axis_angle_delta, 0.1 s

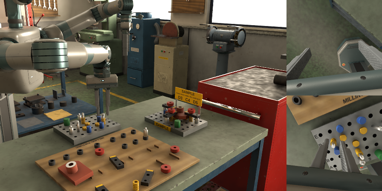R 488 -207 79, 0 0 -100, -97 -25 0, 29. L 556 260 272, 0 0 -100, 0 -100 0, 128. Base. Camera 684 -1390 540, -2 95 -31, 100 2 1

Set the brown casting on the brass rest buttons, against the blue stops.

right position: -0.5 -4.3 3.5; rotation: -0.03 0.02 1.00 0.7; gripper: 3.1
left position: 0.0 0.0 0.0
base: 0.0 0.0 0.0
